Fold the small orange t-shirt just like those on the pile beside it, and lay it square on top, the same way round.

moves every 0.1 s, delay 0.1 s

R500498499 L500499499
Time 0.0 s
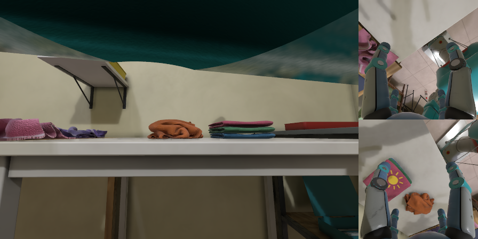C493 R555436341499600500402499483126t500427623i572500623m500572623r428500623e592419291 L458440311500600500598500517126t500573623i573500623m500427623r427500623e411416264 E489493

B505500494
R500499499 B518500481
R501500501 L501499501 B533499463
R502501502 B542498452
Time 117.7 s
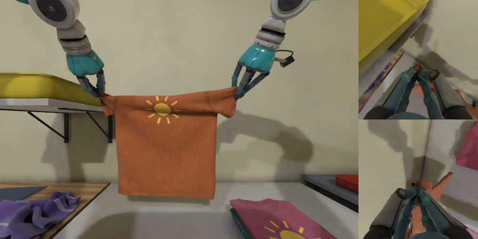C500 R549479355481574564436540434000t500492624i506500628m500505627r490500626e606427267 L440479360495565576517426565000t500503622i508500627m500490625r494500627e396427267 E500500

R498511509504499497500 L499511513502503505500
R499511509504499497500 L498511512502502504500
R498510508504499498500 L498510511502502504500
R499510508503499498500 L499510511501503504500
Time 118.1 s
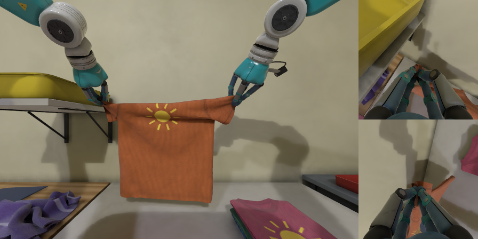C500 R548485359483571568439547436000t500492624i506500628m500505627r491500626e603428270 L440484367494562578525425562000t500503622i508500627m500490625r494500627e398429272 E500500

R499510507503499498500 L499509511501503504500e499512511
R499509507503499498500 L499509510501502504500e499513511
R499508506503499498500 L498508508502501503500
R500507505503500498500 L500506507502502502500
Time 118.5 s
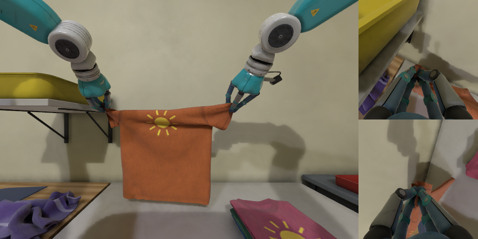C500 R548489363484569571442551437000t500492624i506500628m500505627r491500626e601429273 L439489372493561579532426560000t500503622i508500627m500490625r494500627e399434276 E500500

R500503502 L500503504501501501500
L499500500500500501500
hold
hold
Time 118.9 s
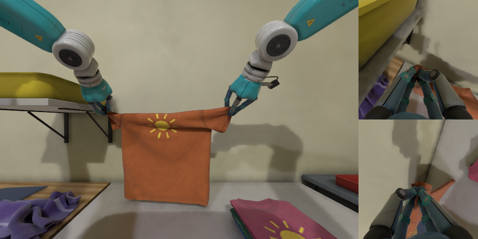C500 R548492365486567572443554438000t500492624i506500628m500505627r491500626e599430275 L439492374492560580534426558000t500503622i508500627m500490625r494500627e400435278 E500500

hold
hold
hold
hold
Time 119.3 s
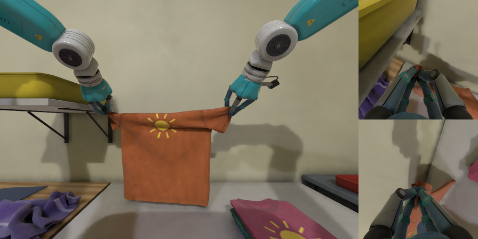C500 R547492365486567572443554438000t500492624i506500628m500505627r491500626e599430275 L439492374492560580534426558000t500503622i508500627m500490625r494500627e400435278 E500500

R501497499
hold
hold
hold
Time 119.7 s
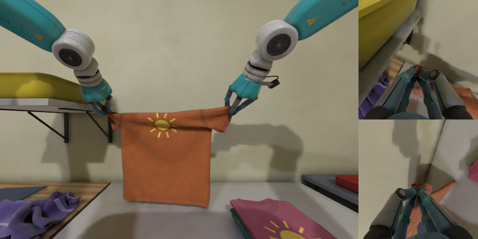C500 R548491365486567572443554438000t500492624i506500628m500505627r491500626e599430275 L439492374492560580534426558000t500503622i508500627m500490625r494500627e400435278 E500500

hold
E503514
E508542
E515573
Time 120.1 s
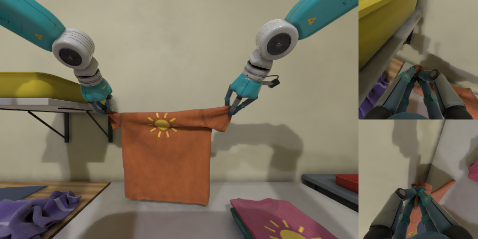C501 R548491365486567572442554439000t500492624i506500628m500505627r491500626e600430274 L439491374493560580534426558000t500503622i508500627m500490625r494500627e400435278 E500501

E519594
E519593
E514571
hold
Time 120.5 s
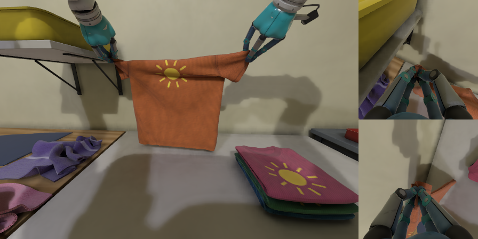C521 R558484360491567573438554443000t500492624i506500628m500505627r491500626e602423266 L450484377498560580538426555000t500503622i508500627m500490625r494500627e404428285 E504521

hold
hold
hold
hold
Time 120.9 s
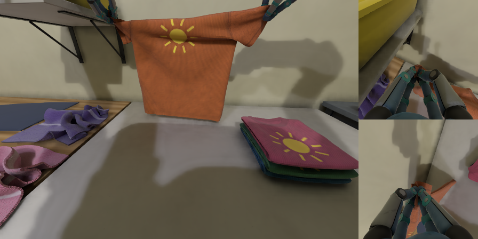C529 R561481359493567574436554445000t500492624i506500628m500505627r491500626e603420264 L454481379501560580540426554000t500503622i508500627m500490625r494500627e405425288 E506529

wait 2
R499503496 L500503496
R499509492 L499508493
R499511490e508508502 L498511491
R498511490 L498512490
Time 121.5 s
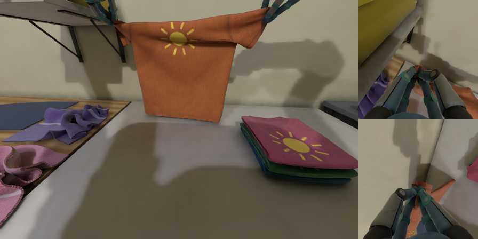C529 R561483357493567574436554445000t500492624i506500628m500505627r491500626e604420264 L454483378501560580540426554000t500503622i508500627m500490625r494500627e404425288 E506529

R499512490 L499512490
R498513489499499499500 L498513490
R498513488 L498513488
R498513487499500500500 L499513487499500499500
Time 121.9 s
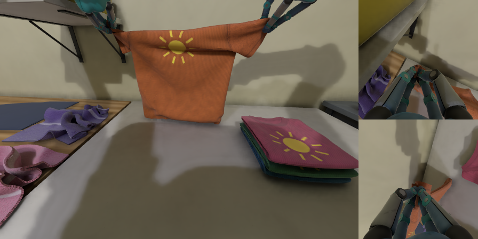C529 R560489353493568573437554444000t500492624i506500628m500505627r491500626e607423264 L453489374501560580540426554000t500503622i508500627m500490625r494500627e402427288 E506529

R498514486497500501500 L498514487498499499500e497502500
R498514485496500501500 L497514486497498499500e498502500
R498514485496500501500 L498514485497497498500e497503500
R497515484495500500500 L498515484497497497500e496504501
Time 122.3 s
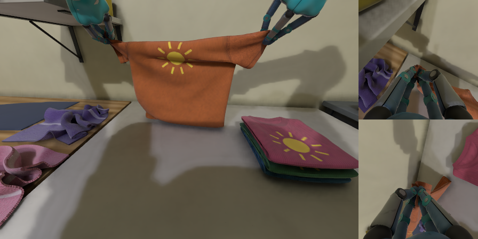C529 R559496348493571570436551442000t500492624i506500628m500505627r491500626e608425265 L452496368500562579538427557000t500503622i508500627m500490625r494500627e401429288 E506529

R497515483495500500500 L497515484497497498500
R497515483495500501500 L496515483497497498500
R497515482495500501500 L497516482497497498500
R497515481495500501500e500502501 L497515482497497498500
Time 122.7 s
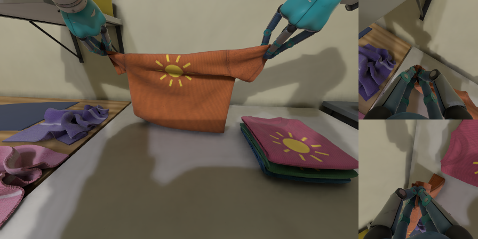C529 R558504341492576565436546439000t500492624i506500628m500505627r491500626e609426265 L451504362499566576532429562000t500503622i508500627m500490625r494500627e399431289 E506529

R496515481495500501500e499501501 L496516482497497497500
R496516481494500501500 L495517481496497497500
R497517480494500501500 L495517481496496498500
R496516480494500501500 L496516481496496498500e497505501
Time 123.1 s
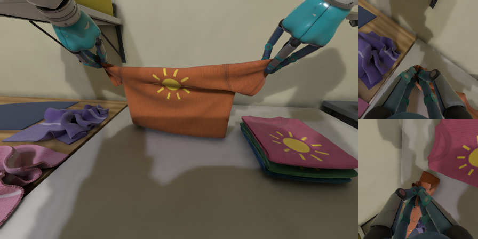C529 R556511333491581559435540435000t500492624i506500628m500505627r491500626e609427266 L449511354498569572527431567000t500503622i508500627m500490625r494500627e396434289 E506529

R496516480494500501500 L496517480495495496500e497504501
R496517479494500501500 L495517479494494495500e496505501
R496516479494500501500 L495517480493493495500e495506501
R496517479493500501500 L496517480492493494500e495507500
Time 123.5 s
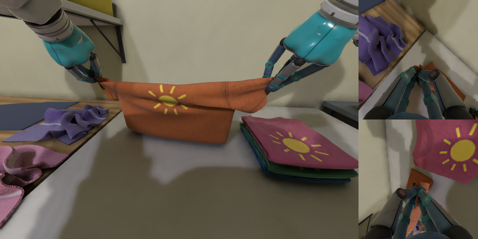C529 R555519324489585551434533432000t500492624i506500628m500505627r491500626e610430268 L447520345497575566518435574000t500503622i508500627m500490625r494500627e394436289 E506529

R496517479493500501500 L495516480492493494500
R495517479494500501500 L494517479492492494500
R495516479494500501500e498507506 L495516479492492494500
R496516479493500501500e497506506 L495516479492492494500
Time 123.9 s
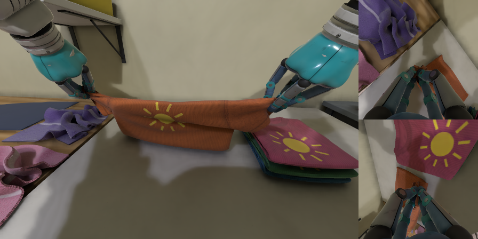C529 R552528315488590543434525429000t500492624i506500628m500505627r491500626e610434270 L445528336497583556504444583000t500503622i508500627m500490625r494500627e391439289 E506529

R496516479493500501500e499509506 L495516479492493494500
R496515480494500501500r541500460e504515506 L494516480492493494500
R496515479494500501500e506519506 L495516480492492495500
R496515479494500502500 L495515480492492495500
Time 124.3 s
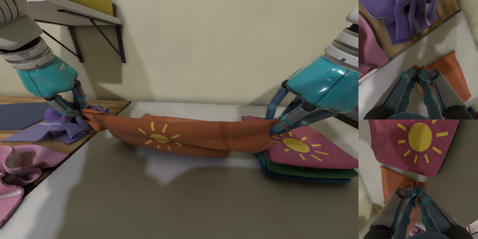C529 R550535306486593534434517427000t500492624i506500628m500505627r491500626e610438273 L442535327499589545489455589000t500503622i508500627m500490625r494500627e388443288 E506529

R496515480494500502500 L495515480493493495500
R495513480495500501500 L495514480493494495500
R496513480496500500500 L496513481493494495500
R497514480496500501500e498512506 L496513481493493495500e494507497
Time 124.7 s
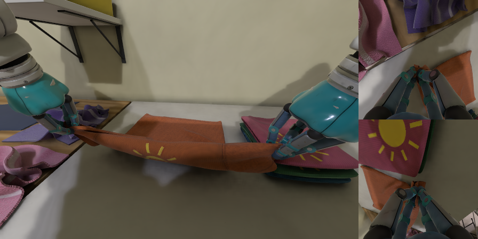C529 R548542298484595526433509426000t500492624i506500628m500505627r491500626e611445275 L440543318501594534477467591000t500503622i508500627m500490625r494500627e385447287 E506529

R497513481495500501500 L496513481493493495500e494506497
R497512482495500501500 L496513482494494495500e493507497
R496511482496500501500e503518504 L496512483494495496500
R497510483497500501500e506522502 L496510483494495496500
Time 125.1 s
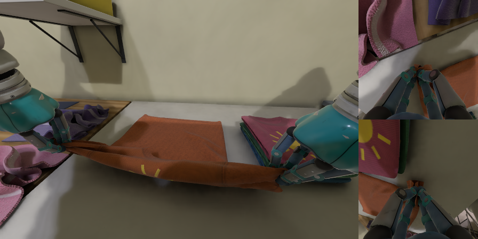C529 R547549289483597519433503426000t500492624i506500628m500505627r491500626e610450277 L439549310505597525465478591000t500503622i508500627m500490625r494500627e382450286 E506529

R498509485497500500500e504519502 L497509484495495496500
R498508486497500500500 L497508486495495496500
R497507486497500501500 L497508487496496497500
R498506487497500501500 L497507487497496498500
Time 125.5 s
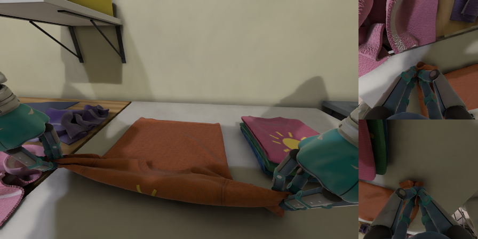C529 R546554283482597515433499426000t500492624i506500628m500505627r491500626e612458279 L437554304509598517457488590000t500503622i508500627m500490625r494500627e379453284 E506529

R498506488 L498506488497497498500
R498505488498500500500 L498505489497497497500
R498504490 L498504490497497498500
R498503491498500500500 L498503491497498498500
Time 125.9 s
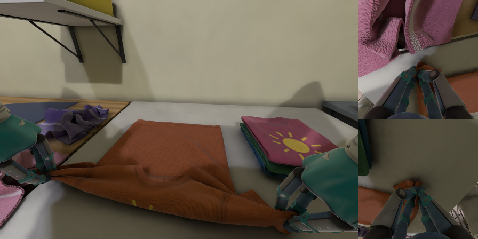C529 R544557277481598512433496426000t500492624i506500628m500505627r491500626e612462279 L436557299512598513453494588000t500503622i508500627m500490625r494500627e376456283 E506529

R499502494 L499502494
L499500498
hold
hold
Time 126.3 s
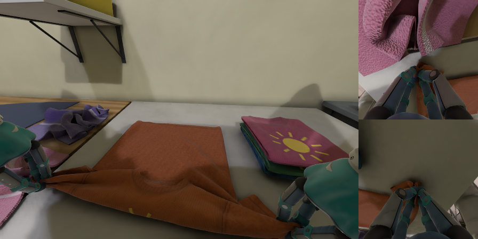C529 R544558275481598510433495426000t500492624i506500628m500505627r491500626e612464280 L436558296514599511451497587000t500503622i508500627m500490625r494500627e375457282 E506529

hold
hold
R500499500
hold
L500499499
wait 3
E500503
E503521
E507548
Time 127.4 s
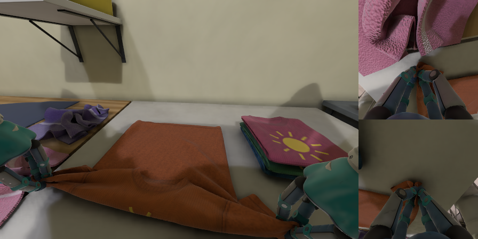C529 R544558275481598510433495426000t500492624i506500628m500505627r491500626e612464280 L436558296514599511451497587000t500503622i508500627m500490625r494500627e375457282 E506529

E510571
E511574
E508554
hold
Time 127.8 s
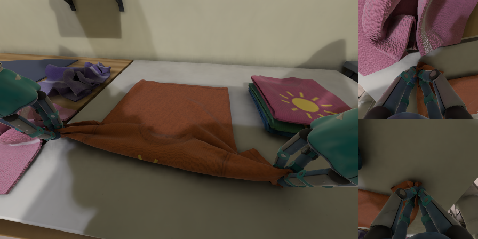C545 R546553275482598511430495429000t500492624i506500628m500505627r491500626e614459277 L438553301514599510455497589000t500503622i508500627m500490625r494500627e378451289 E508545

hold
hold
hold
hold
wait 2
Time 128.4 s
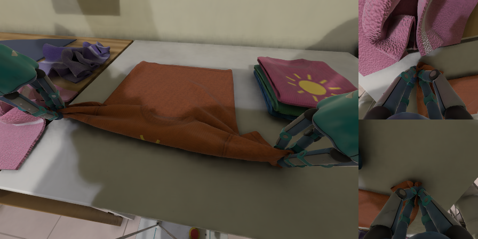C549 R546552276482598511429495429000t500492624i506500628m500505627r491500626e614458277 L439552302514599510456497590000t500503622i508500627m500490625r494500627e378450291 E509549

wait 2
Rt500525481i458500466m500458466r536500467 L500499499t500481485i460500466m500537469r539500466
R499500499t500507492i479500484m500479484r516500485 Lt500499495i482500484m500516486r517500485
Rt500486498i504500494m500504494r490500495 L500500498t500518500i511500495m500491496r489500495
R500500499t500480499i522500496m500522496r482500497 Lt500520501i520500496m500483498r476500498
R500500498t500479500i526500495m500528495r480500498 L500500498t500526504i522500497m500480500r475500497
R500500498t500488501i521500498m500522498r485500501 L500500498t500515502i516500500m500486501r482500499
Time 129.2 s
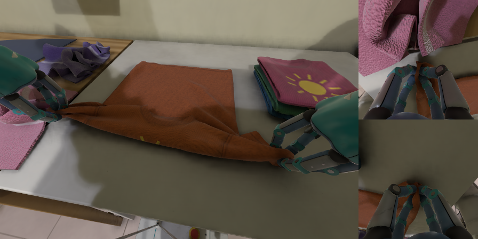C549 R546552275482598511429495429014t500482622i510500624m500509623r484500622e614458277 L439552302514599510456497590018t500516621i514500623m500484622r487500623e378450291 E509549

R499500498t500497501i509500500m500510500r494500501e504508498 L501500498t500506501i506500500m500495501r494500499
Rm500501501r500500501e505510497 L501500498i501500501
R500500499t500502500i499500501 L500500498t500498500r501500501
R500500499e505508497
